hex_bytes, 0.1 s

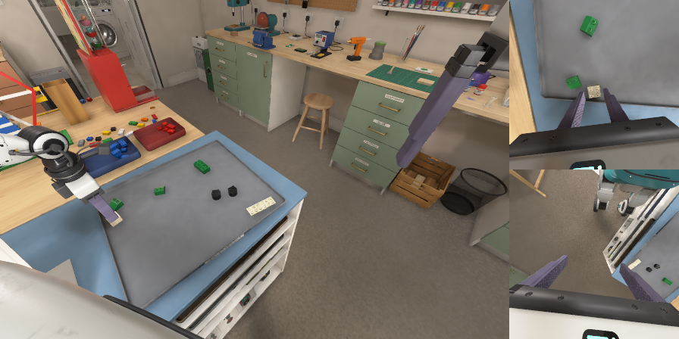R 269 181 183, 0 100 0, -94 0 34, 128. L -436 516 336, 0 100 0, 79 0 -61, 45. Base. Head 20 45. Camera 1369, 0 71 71, 100 0 0

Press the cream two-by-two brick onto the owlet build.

8008008008008008000008067FD847800800800A52800800800800800
